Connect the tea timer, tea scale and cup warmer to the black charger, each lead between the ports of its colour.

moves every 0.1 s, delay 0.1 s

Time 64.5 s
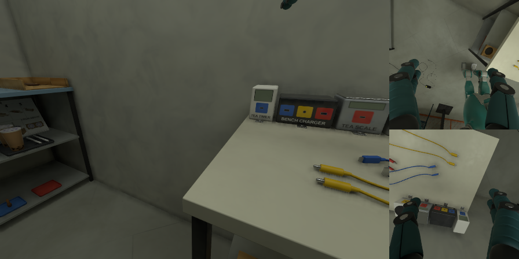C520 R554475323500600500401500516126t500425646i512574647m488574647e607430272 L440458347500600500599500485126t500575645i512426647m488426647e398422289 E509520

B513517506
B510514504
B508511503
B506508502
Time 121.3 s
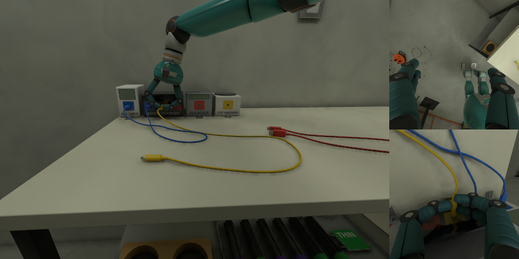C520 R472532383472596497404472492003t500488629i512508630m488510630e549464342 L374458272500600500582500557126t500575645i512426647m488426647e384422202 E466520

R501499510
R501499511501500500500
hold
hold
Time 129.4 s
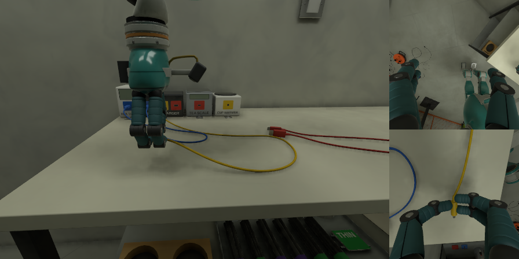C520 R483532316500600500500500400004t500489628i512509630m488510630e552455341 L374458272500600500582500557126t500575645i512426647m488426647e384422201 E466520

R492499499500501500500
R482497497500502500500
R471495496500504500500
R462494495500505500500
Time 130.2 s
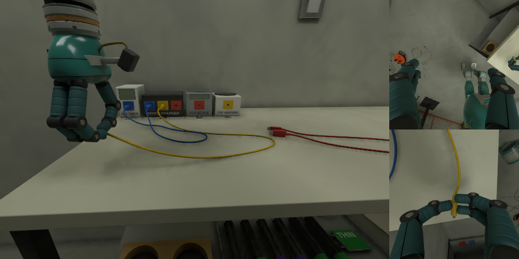C520 R458528314501600500487500401004t500489628i512509630m488510630e529455339 L374458272500600500582500557126t500575645i512426647m488426647e384422201 E466520

R468489526500518501500
R482490535500520501500
R500492539500521501500
R515495538501521500500e519495506
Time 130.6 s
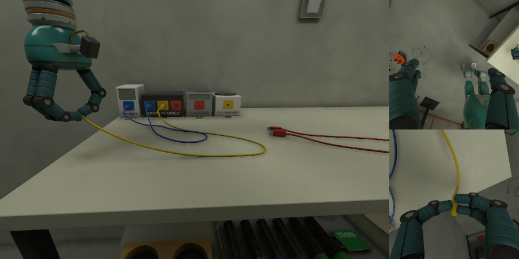C520 R446523326500600499460499408004t500489628i512509630m488510630e519455336 L374458272500600500582500557126t500575645i512426647m488426647e384422201 E466520

R529498532501519500500e529492508
R538499526500518500500
R544500522500516500500
R547503520500515499500
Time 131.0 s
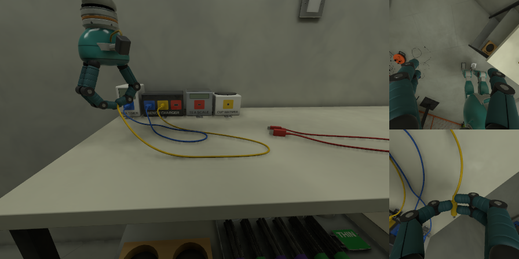C520 R459522339500600500435500424004t500489628i512509630m488510630e531453339 L374458272500600500582500557126t500575645i512426647m488426647e384422202 E466520

R547502519500515499500
R547502518499515500500e543496500
R548502518499515500500e544495497
R547503518500514499500e542497495
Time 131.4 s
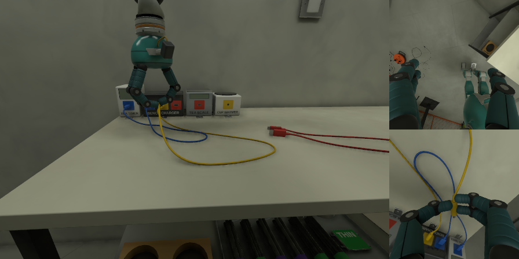C520 R480523348500600499420500440004t500489628i512509630m488510630e551452340 L374458272500600500582500557126t500575645i512426647m488426647e384422201 E466520

R547503518500514499500e540499493
R547502519499515500500e539499491
R547503518499515500500e538500489
R546502518500515499500e536497487
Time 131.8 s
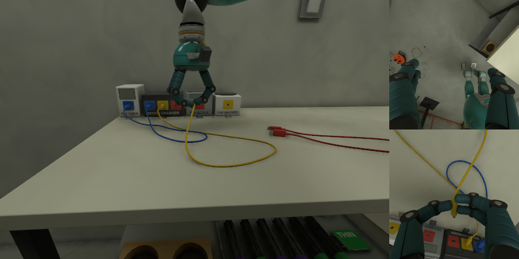C520 R501524356500600498409499460004t500489628i512509630m488510630e570451337 L374458272500600500582500557126t500575645i512426647m488426647e384422201 E466520

R547502519500515499500
R546503520500514500500
R543506522499513500500
R538509525500512499500
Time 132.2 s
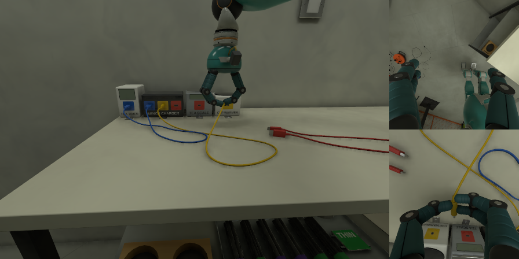C520 R521526364500600498402499480004t500489628i512509630m488510630e584451331 L374458272500600500582500557126t500575645i512426647m488426647e384422201 E466520

R523514527500508499500
R509517526
R501513521
R499506516
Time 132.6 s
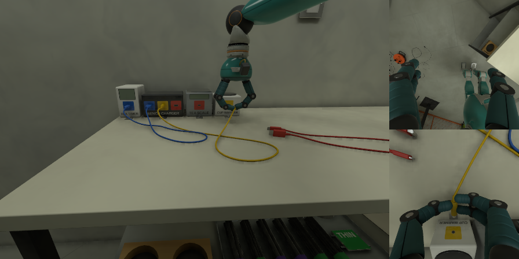C520 R529532375500600497401500490004t500489628i512509630m488510630e586453331 L374458272500600500582500557126t500575645i512426647m488426647e384422201 E466520

R499502508
hold
hold
hold
hold
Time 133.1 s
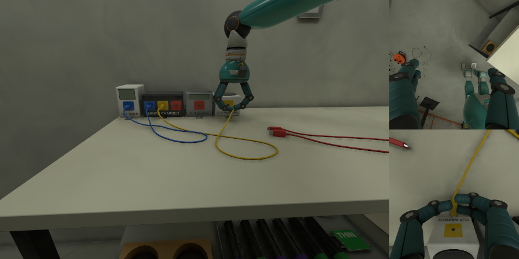C520 R529533378500600498401500490004t500489628i512509630m488510630e584455332 L374458272500600500582500557126t500575645i512426647m488426647e384422201 E466520

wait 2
R500499504501500500500
R500499508
R500500510501500500500
R501500511
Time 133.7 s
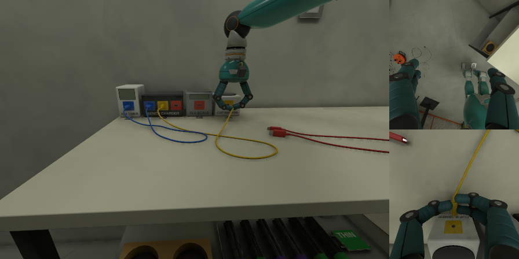C520 R529532381500600499401500490004t500489628i512509630m488510630e583455333 L374458272500600500582500557126t500575645i512426647m488426647e384422201 E466520

R501500510501499500500
R500500507
R500500504
hold
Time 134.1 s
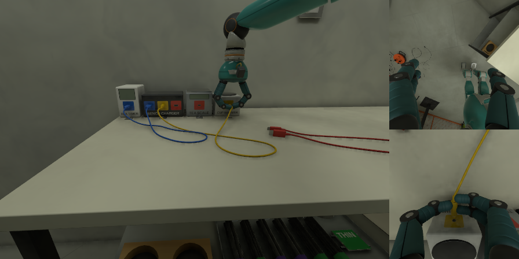C520 R529532384500600499401500489004t500489628i512509630m488510630e581456334 L374458272500600500582500557126t500575645i512426647m488426647e384422201 E466520

R500500500
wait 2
R500500501e498496500
R500500503
R499499504
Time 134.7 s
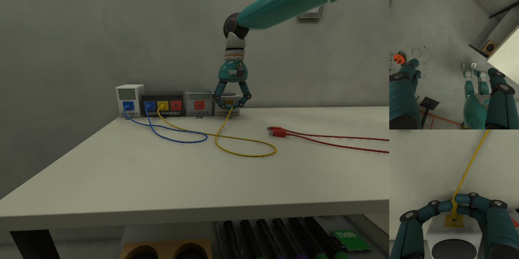C520 R529532384500600499401500489004t500489628i512509630m488510630e581455334 L374458272500600500582500557126t500575645i512426647m488426647e384422201 E466520

R500500504
R500500505
R500499506
R500499508
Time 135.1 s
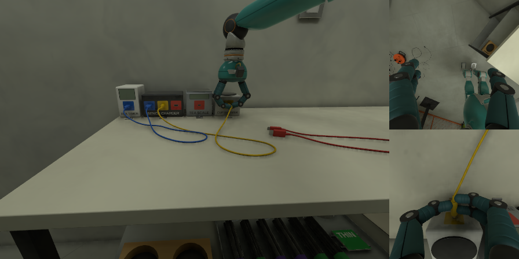C520 R529532386500600499401500489004t500489628i512509630m488510630e580455335 L374458272500600500582500557126t500575645i512426647m488426647e384422201 E466520

R500500509
R500500510
R500499510
R500500508
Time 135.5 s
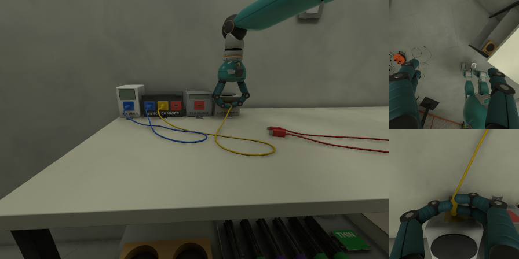C520 R529532388500600499401500489004t500489628i512509630m488510631e578456335 L374458272500600500582500557126t500575645i512426647m488426647e384422202 E466520

hold
R500500504
R500500502
R500500500
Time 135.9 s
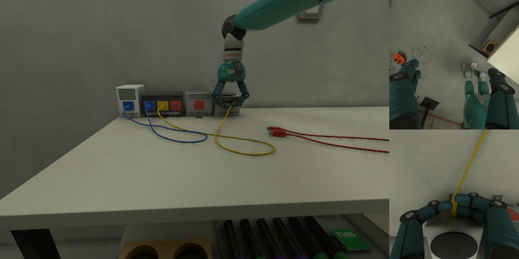C520 R529532389501600499401500489004t500489628i512509630m488510631e578456336 L374458272500600500582500557126t500575645i512426647m488426647e384422202 E466520

R500500499
hold
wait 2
R500500500t500513492i500490494m500488493
R500500501t500506496i500496497m500494496
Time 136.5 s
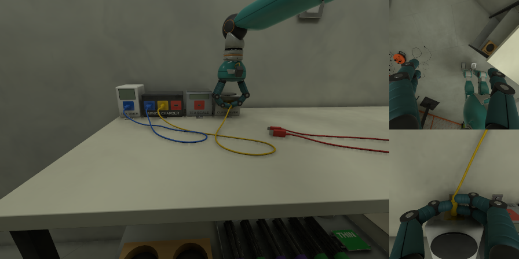C520 R529532388500600500401500489004t500489628i512509630m488510631e579455335 L374458272500600500582500557126t500575645i512426647m488426647e384422201 E466520

Rt500498500i500504500m500502499
Rt500495501i500507500m500505500
Rt500494501i500507500m500505500
Rt500495501m500504500
Rt500498500i500502500m500501500
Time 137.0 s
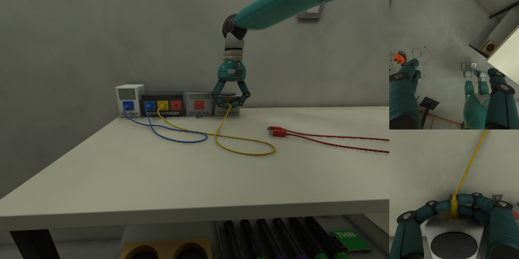C520 R529532388500600500401500489014t500484629i512515630m488515631e578456335 L374458272500600500582500557126t500575645i512426647m488426647e384422201 E466520

hold
R500499500t500501500i500499500
R500493498
R500485495t500505500i500496500m500496500
R500480486500496500500i500495500m500495500
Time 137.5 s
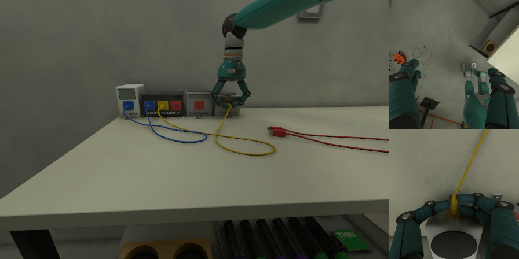C520 R529531388500600500401500489015t500483629i512516630m488515630e579455335 L374458272500600500582500557126t500575645i512426647m488426647e384422201 E466520

R501478477500491500500t500504500m500495500
R504480470500484501500t500501499i500499499m500499499
R507485466499478501500t500505497i500496498m500496498
R510491469499474502500t500500499i500499500m500499500
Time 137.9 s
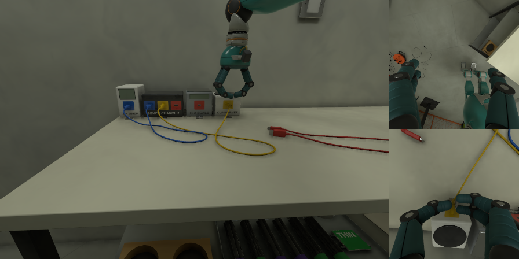C520 R530522379500600500403500475006t500488629i512511630m488511630e586451330 L374458272500600500582500557126t500575645i512426647m488426647e384422201 E466520

R512495474498471503500t500503498i500496499m500496499
R514498476498469502500t500498502i500502501m500501501
R514500478498468502500t500502500i500499500m500498500
R514501478497468502500t500499502i500501501m500502501
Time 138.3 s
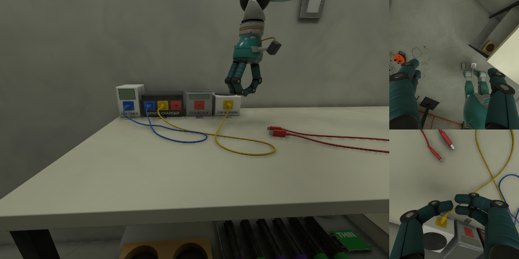C520 R535519367497600498422497437002t500490627i512509629m488508629e596449323 L374458272500600500582500557126t500575645i512426647m488426647e384422201 E466520

R514502478497470502500m500501501
R515507478497474501500
R515513477498478501500
R513519480499486500500
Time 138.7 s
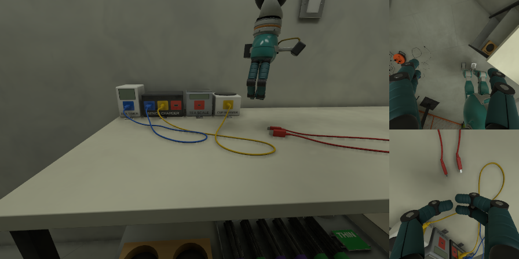C520 R541521357497600493457493410004t500489629i512510630m488510630e603448317 L374458272500600500582500557126t500575645i512426647m488426647e384422201 E466520

R511521484499493500500
R508518489
R505513493
R502507496
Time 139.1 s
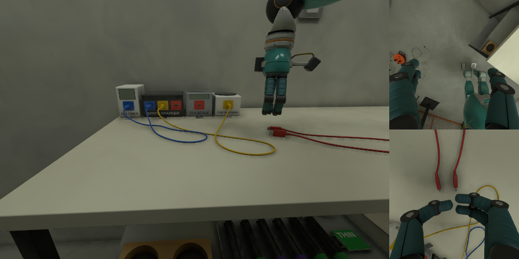C520 R546529350497600492470491405004t500489629i512510630m488510631e606448314 L374458272500600500582500557126t500575645i512426647m488426647e384422201 E466520

hold
hold
hold
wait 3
R503503499498499501500
